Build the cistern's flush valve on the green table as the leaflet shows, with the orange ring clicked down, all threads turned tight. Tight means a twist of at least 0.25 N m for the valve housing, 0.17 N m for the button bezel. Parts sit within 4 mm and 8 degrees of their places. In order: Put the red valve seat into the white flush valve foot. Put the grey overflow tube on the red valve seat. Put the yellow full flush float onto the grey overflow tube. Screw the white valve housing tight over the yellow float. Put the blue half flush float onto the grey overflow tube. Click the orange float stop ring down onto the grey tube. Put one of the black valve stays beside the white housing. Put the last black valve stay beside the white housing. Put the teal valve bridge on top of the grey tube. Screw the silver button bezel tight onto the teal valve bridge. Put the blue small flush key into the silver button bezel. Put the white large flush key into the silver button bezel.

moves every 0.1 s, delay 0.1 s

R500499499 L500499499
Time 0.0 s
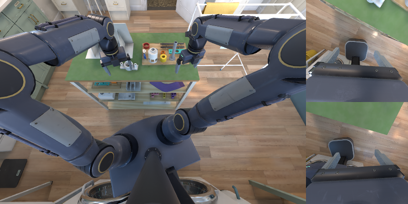C568 R551622353500600500594500534110e570531284 L457617345500600500594500534110e435534274

B504500502
B516501507
B531502514
B545502520
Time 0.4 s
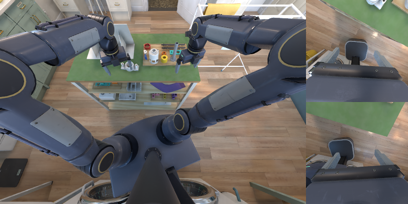C567 R551621353500600500594500534110e569531285 L457616346500600500594500534110e435534275

B554503524
L498501501 B558503526
B557503526
B553503524
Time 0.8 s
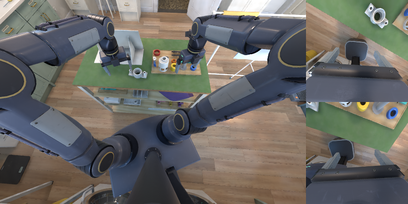C568 R551622353500600500594500534110e570531284 L457617345500600500594500534110e435534274

B544503520
B529502513
B514501507
hold
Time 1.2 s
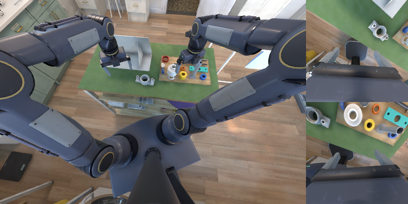C568 R551622352500600500594500534110e571531282 L457617344500600500594500534110e436534272

hold
hold
hold
hold
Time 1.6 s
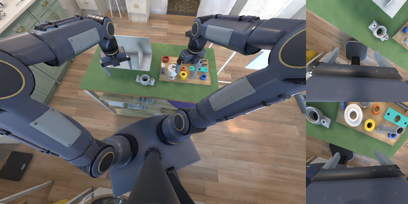C568 R551622353500600500594500534110e570531284 L457617345500600500594500534110e435534274

hold
hold
R498502505500501500470 L499503503502507501462
R496505512500502500500 L498508508505514501500
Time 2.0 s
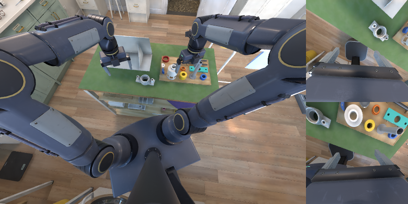C568 R551622354500600500594500534110e570531285 L457617346499600501595500531110e435534274

R494507516500503500500 L498511511506517501500
R494507516500503500500 L498510511507518501500
R493508518500503500500 L498510511507519501500
R493509521501504500500 L498510511508519500500
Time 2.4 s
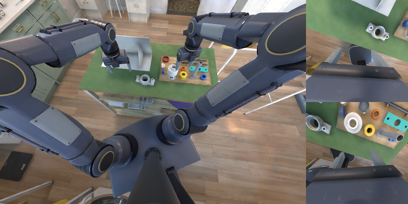C568 R548625361500600499596500530080e567532294 L456622351499599510600500505080e434535276

R492510522501504500500 L499510511507518499500
R492510523500504500500 L499510510507518499500
R492510523500504500500 L499510511507519499500
R493510523501504500500 L499510511507519498500
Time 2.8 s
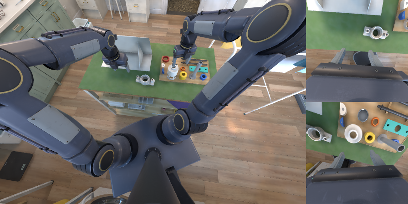C568 R545630371500600499597500524080e564534305 L456627356505598520597500478072e430536277

R492509523501504500500 L500510510507519498500
R492509524501505500500 L500510510507519497500
R492510524500504500500 L500510510507519497500
R492510523500504500500 L500510510506518496500
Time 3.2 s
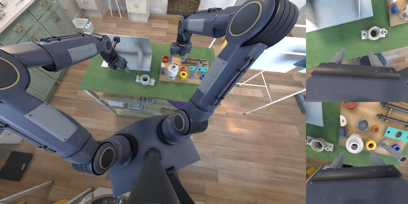C568 R542634381500600499598500518080e561538315 L456631361514595526588500452072e424539279

R492510523501504500500 L501510510506519496500
R492510523501504500500 L501510510506519496500
R492510523500504500500 L501510509506519495500
R493510523500504500500 L500510509505518495500
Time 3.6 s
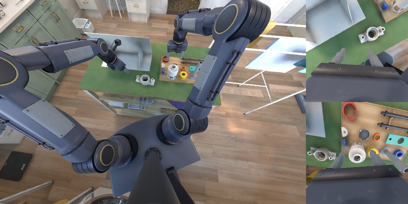C568 R539639392500600499599500512080e557544324 L457636365528592528571500430072e416545283

R493510523501505500500 L500509509505519495500
R493510523501505500500 L501509508504519494500
R492509523501504500500 L501510508504518494500
R492510523500504500500 L501510508503518494500
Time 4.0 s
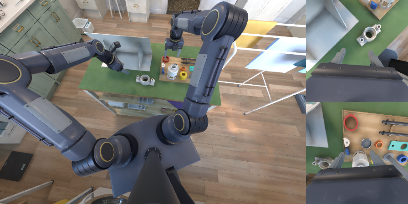C568 R536643402500600500600500505080e553551333 L457640369542587524550500413072e407555289

R492510523500504500500 L501509507503519493500
R493510523501504500500 L500509507503519493500
R493509522501504500500 L500510507503519493500
R493510521501504500500 L501510507502519493500
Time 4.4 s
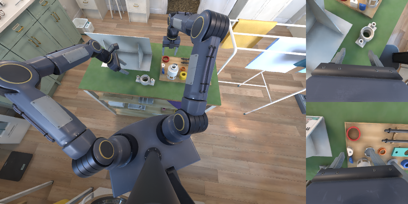C568 R533648412500600500600500499080e549559341 L457644373556582514524500403072e401568295

R494511518500503500500 L501510506501519493500
R496511514500503500500 L500511506500519493500
R497512510501503500500 L500513504500518493500
R497511508501502500500 L502515502500518494500
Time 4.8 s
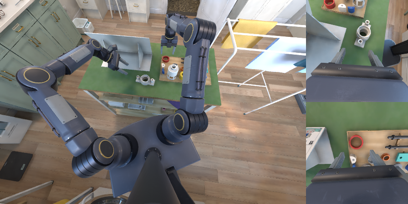C568 R531653418500600500600500494080e546567346 L457649375565576497496499400072e401583303

R498509504500501500500 L506518498500516494500
R499507502 L510520496500513495500
R500506499 L510517495500509497500
R500504499 L508509496500505499500
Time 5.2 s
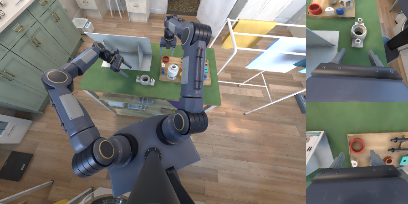C568 R530657420500600500600500494080e545570347 L460657375569571484477500403072e405594310

L505504497
hold
hold
R499500499
hold
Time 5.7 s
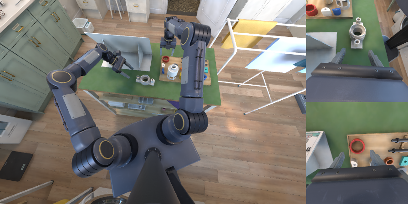C568 R530657420500600500600500494080e545570348 L462658374568571482475500403072e406595310

hold
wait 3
R500498497 L499498498
hold
R500498498
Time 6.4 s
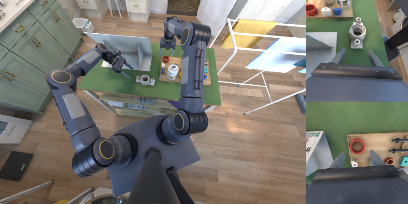C568 R530657420500600500600500494080e545570348 L461658374568571483475500403072e405595310

hold
hold
R501506501500501500500 L507508497500499500500
R502514503 L515516495
R502518503 L520521494
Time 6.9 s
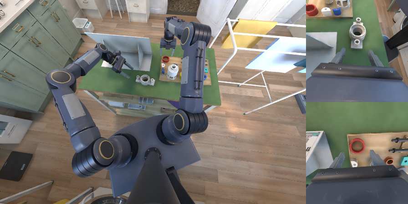C568 R530659420500600500600500493080e545572349 L463660374569571483476500403072e406596311

R501517502 L521521494
R500515500 L520520494
R500513499 L518518494
R500510499 L512512495
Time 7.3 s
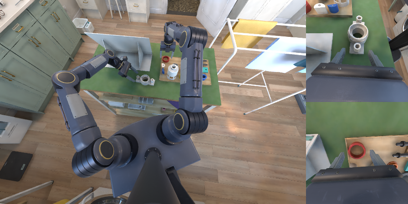C568 R531666421500600500600500493080e544576351 L472669372569571483476500403072e408599312

R500507499 L508508496
R500503499 L504503498
hold
L500499499
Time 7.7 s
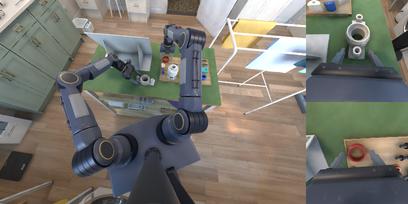C568 R531669421500600500600500493080e544577351 L475673371569571483476500403072e409600313

hold
R500499499501500500460 L499499499500499500460
R500499499501500500460 L499499499500499500460
R500499499500500500460 L500499499500500500460
L500499499
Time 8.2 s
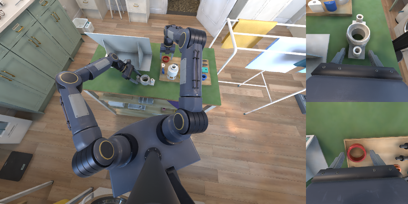C568 R531669421500600500600500493080e544577351 L475673371569571484477500403064e408600313

L500499499500500500460
L500499499500500500460
R499499498500500500460 L500499499500500500490
R499499498500500500460 L500499499500500500490
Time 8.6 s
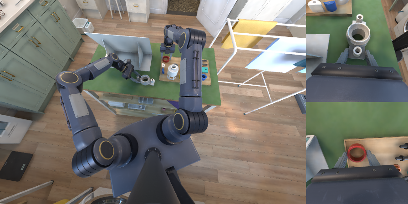C568 R531669421500600500600500493059e544577351 L475673371569571483477500403051e409600313

R500496498500500500490 L500499498500500500490
R500483499500500500490 L500500498
R500467499500500500490 L499501499
R499452499501501500500 L499501499
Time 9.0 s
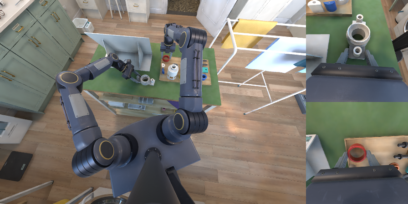C568 R531663421500600500600500493059e545574350 L475673371569571483476500403051e408600313

R499445499
R500443499
R500442499
R500442499499501500500
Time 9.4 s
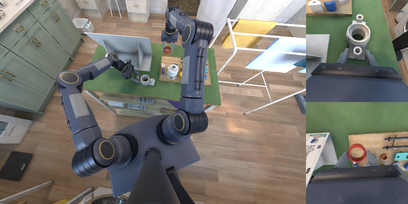C568 R531639422500600501600500492059e545565345 L475673371569571483476500403051e409601313

R499443498
R497443496
R495444492500501499500
R488450483
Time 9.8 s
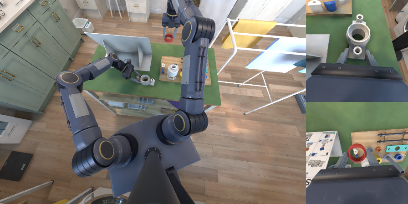C568 R530616420500600500600500490059e542562343 L475673371569571483476500403051e409601313

R480456474500501500500
R472468465500502500500
R468482459
R465494455500501500500
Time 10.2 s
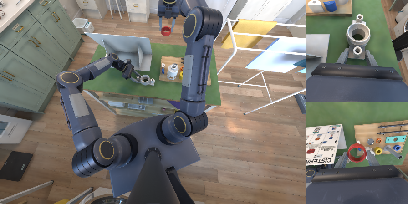C568 R519602407501600500599499488059e541549332 L475673371569571483476500403051e409601313

R465502455500501500500
R463506454500502501500
R464508455
R466513456499501500500
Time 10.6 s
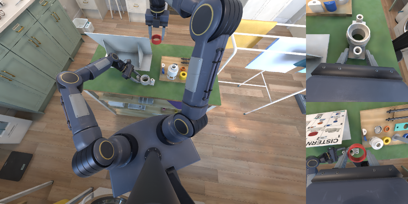C568 R504604389500600501599500486059e542539319 L475673371569571483476500403051e409601313

R467519458499501500500
R469527462500502500500e498495492
R474534467e496499497
R480544474
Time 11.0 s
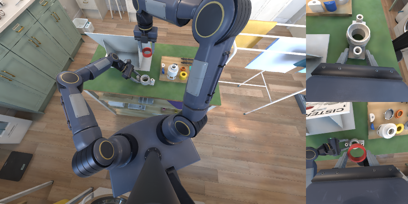C568 R492616373501600501599499484059e540536315 L475673371569571483476500403051e409601313

R486550481499501501500
R492555489
R497554495500501500500
R499550497
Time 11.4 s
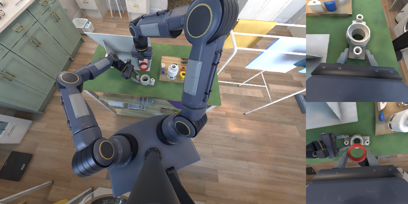C568 R487638368500600499599499483059e535540320 L475672371569571483477500403051e409600313

R500541498
R501528499
R501516500
R500507499
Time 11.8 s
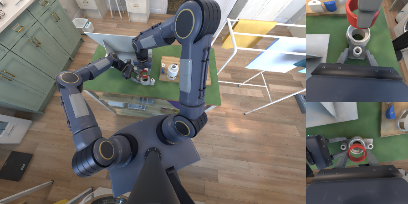C568 R488651368501600500598499483059e531544324 L475672371569571483477500403051e409600313

R500502499
hold
hold
hold
R500509499
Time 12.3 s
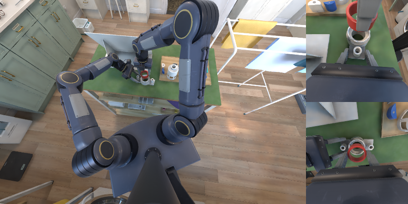C568 R488652368501600500598499483059e531544325 L475672371569571483477500403051e409600313

R500519499
R500521500
R500516500
R501512499
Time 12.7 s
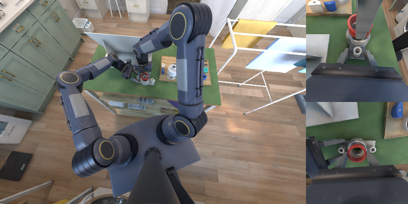C568 R487660368501600500598499483059e528547328 L475672371569571483477500403051e409600313

R501510499
R501508499
R500506499
R500504499
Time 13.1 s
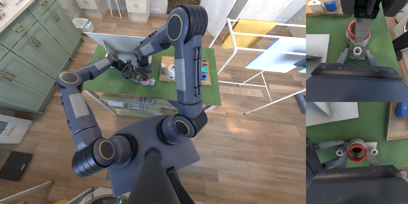C568 R487663368500600500598500483059e527549329 L475672371569571483477500403051e409600313

hold
hold
R500500499500501500511
hold
hold
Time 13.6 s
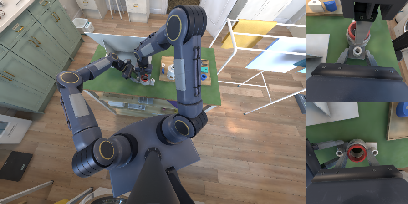C568 R487664368500600500598500482059e527549330 L475672371569571483477500403051e409600313

hold
hold
hold
R501492499
R503480499
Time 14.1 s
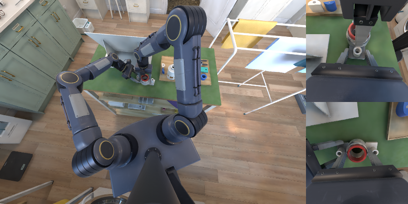C568 R487664368500600500598500482070e527549329 L475672371569571483477500403051e409600313

R511472500500500500487
R524473501
R537477503
R546479504
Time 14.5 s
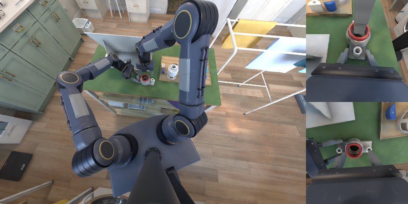C568 R494653369500600500598500482058e536543324 L475672371569571483476500403051e409600313

R549479504
R550479503
R550480503
R550480503
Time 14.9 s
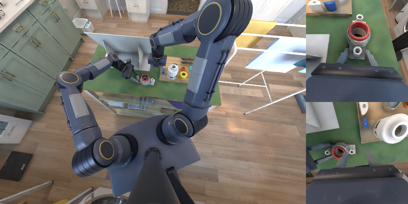C568 R515645371500600500598500482057e550538317 L475672371569571483476500403051e409601313

R550480503
R550479503
R548480504
R549480504
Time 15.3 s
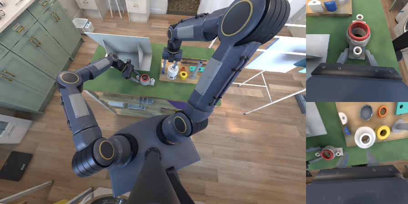C568 R536636372500600500598500482057e559535309 L475672371569571483476500403051e409601313

R550479503
R549479503
R549480503
R550480503
